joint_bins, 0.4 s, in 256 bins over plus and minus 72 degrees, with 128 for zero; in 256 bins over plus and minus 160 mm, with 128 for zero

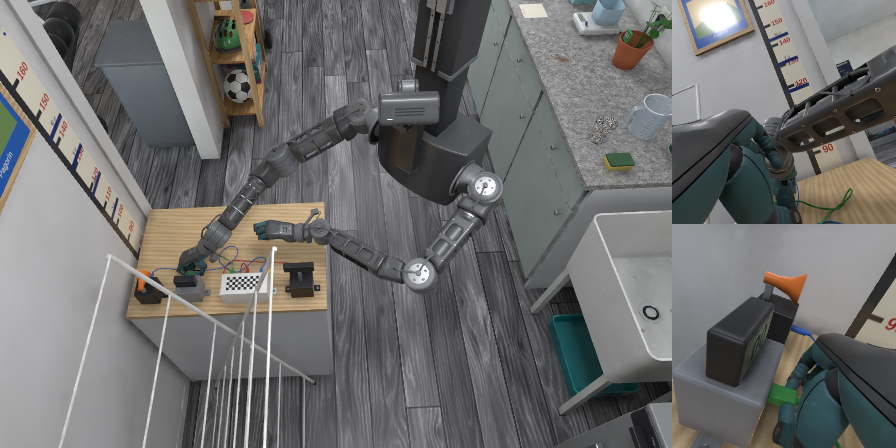R joints 62 33 -60 50 28 -55 78, 777 -397 25, 26 13 -96, 66 -74 8, 1, tips 16 37 104, 18 61 108, 7 44 63, -10 43 55. L joints 68 6 -90 88 -11 -32 96, 532 -274 158, 34 -64 -69, -59 42 -69, 11, tips 17 -28 106, 17 -66 108, 6 -43 74, -10 -40 66. Torso joints 311. Base. Camera 976 534 1524, -39 -39 -83, -68 73 -2

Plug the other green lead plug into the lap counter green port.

129 131 124 129 133 130 126 0 128 128 128 128 128 128 128 128 128 128 128 128 128 128 128 128 128 128 128 30 128 128 128 128 128 128 128 128 128 128 128 128 129 128 128 128
